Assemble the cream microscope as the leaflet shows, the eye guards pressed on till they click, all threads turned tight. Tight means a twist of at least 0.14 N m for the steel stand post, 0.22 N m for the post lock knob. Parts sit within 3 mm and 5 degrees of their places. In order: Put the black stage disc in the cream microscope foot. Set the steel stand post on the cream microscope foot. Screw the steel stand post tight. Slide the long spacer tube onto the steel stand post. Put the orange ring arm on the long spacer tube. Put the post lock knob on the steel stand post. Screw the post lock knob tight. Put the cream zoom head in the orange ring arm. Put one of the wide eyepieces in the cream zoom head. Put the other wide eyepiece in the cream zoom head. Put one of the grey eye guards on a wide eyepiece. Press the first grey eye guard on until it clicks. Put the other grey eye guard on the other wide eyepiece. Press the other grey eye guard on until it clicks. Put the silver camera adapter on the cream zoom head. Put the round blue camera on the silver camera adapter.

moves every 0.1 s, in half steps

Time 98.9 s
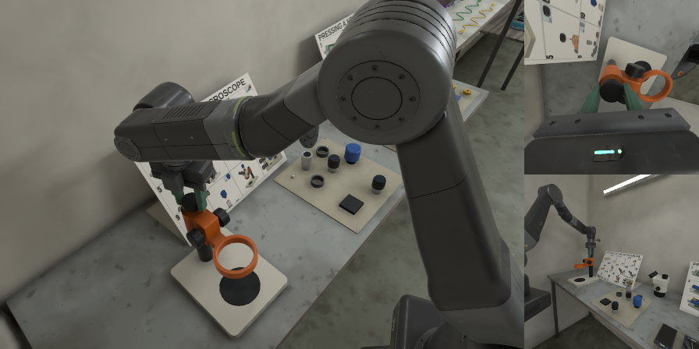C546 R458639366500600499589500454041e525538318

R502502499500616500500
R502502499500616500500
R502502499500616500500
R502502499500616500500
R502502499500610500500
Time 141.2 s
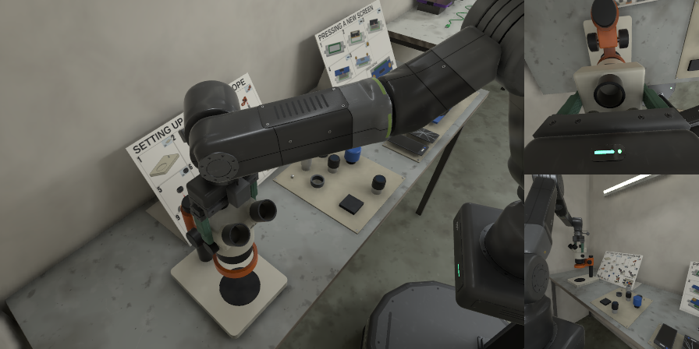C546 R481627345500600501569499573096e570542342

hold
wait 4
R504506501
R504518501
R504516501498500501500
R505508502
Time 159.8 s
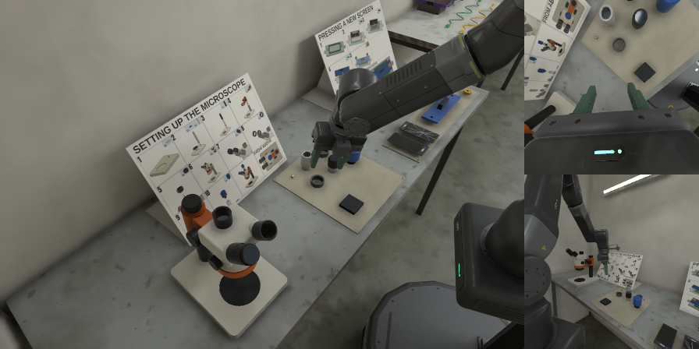C546 R535654409486598512599514503058e596527365

R541550602485526488500
R541548602487524488500
R540550600488520490500
R538550593490518491500
R530544577493516492500
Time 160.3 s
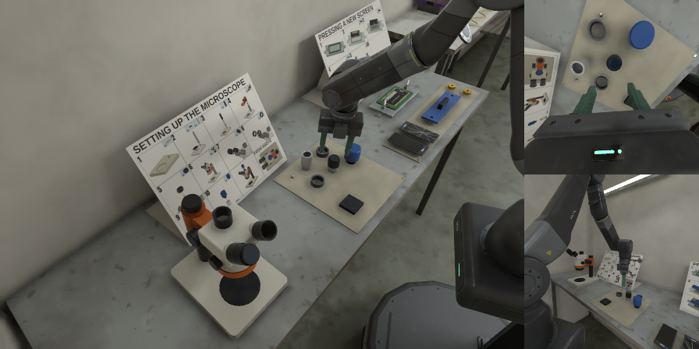C546 R546668436497600501598503482058e586538387

R521536554495512493500
R513524531
R507514513501502497500
R503506503
hold
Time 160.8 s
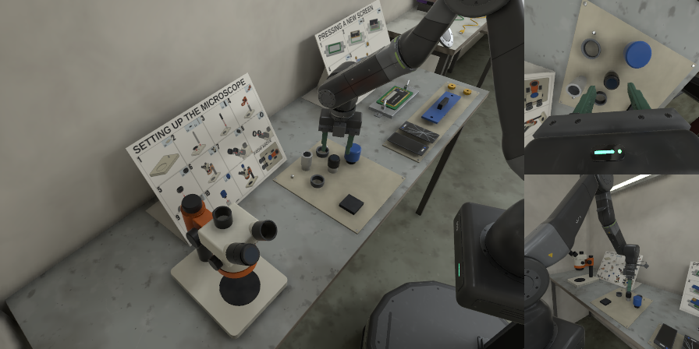C546 R548674442500600500597500477058e583543395

hold
hold
hold
R501498496
R500498494
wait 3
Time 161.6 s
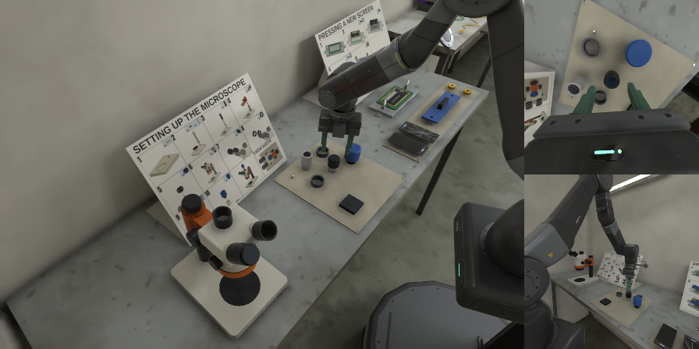C546 R548674442500600500597500478058e583543395

R501520497
R501540497
R501546497
R502540499
R502532499
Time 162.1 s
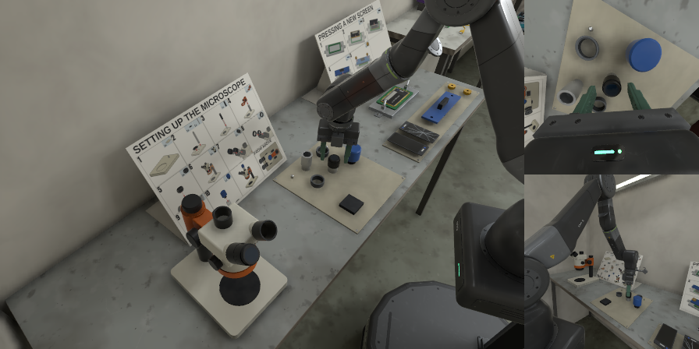C546 R548683442500600500597500478058e578548398

R502526499
R501514497
hold
hold
R502498499500500500460
R502498499500500500460
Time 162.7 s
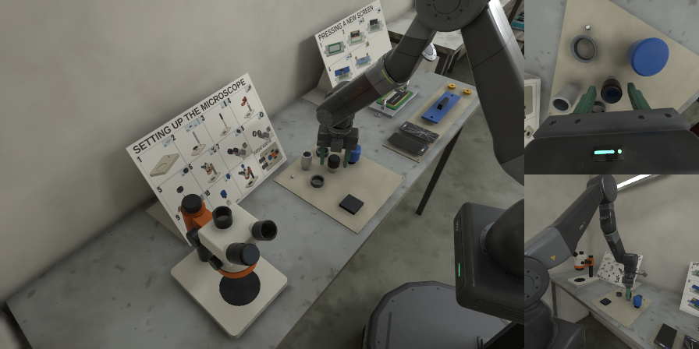C546 R548687442500600500597500478058e576550400

R501498497500500500460
hold
R501498497500500500460
R502498499500500500490
R502498499500500500490
R500498500500500500490
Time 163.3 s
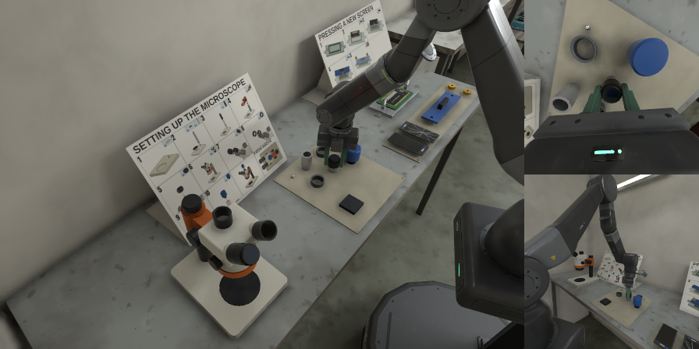C546 R548687442500600500597500478034e576550400

hold
R501498497
hold
hold
hold
R502478499
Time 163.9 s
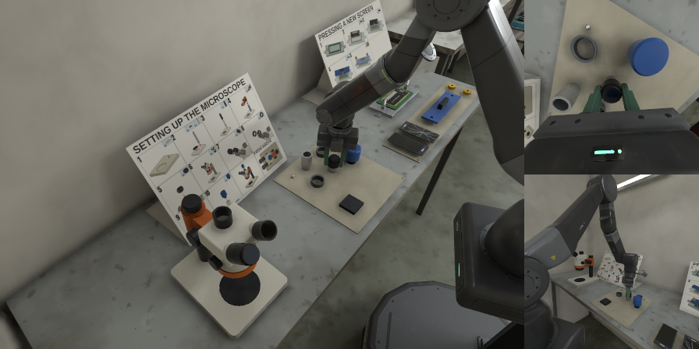C546 R548687442500600500597500478034e576550400

R501458497
R499452492501498502500
R496454482501496504500
R485452459506492504500
R478446433509486507500
